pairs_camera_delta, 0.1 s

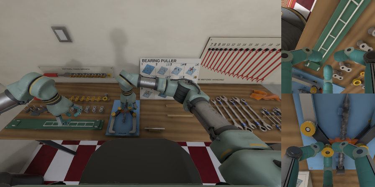R -72 96 616, 0 69 73, -85 -38 36, 19, tips 0 -17 147, 14 9 146, -17 9 147. L -376 132 516, 0 69 73, -87 -36 34, 24, tips 0 20 133, 17 -10 133, -17 -10 133. Base. Head 0 46. Camera 567, 0 -69 -73

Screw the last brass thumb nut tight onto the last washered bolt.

R: position x=+0 y=+0 z=+0 rotation rx=+0.0 ry=-5.5 rz=-5.9 grip=-14 thumb thumb_x=+0 thumb_y=+1 thumb_z=-1 index index_x=-1 index_y=-1 index_z=+0 middle middle_x=+1 middle_y=-1 middle_z=+0 | L: position x=+0 y=+0 z=+0 grip=-1 thumb thumb_x=+0 thumb_y=+0 thumb_z=+0 index index_x=+0 index_y=+0 index_z=+0 middle middle_x=+0 middle_y=+0 middle_z=+0 | base forward=+0 left=+0 turn_left=+0.0
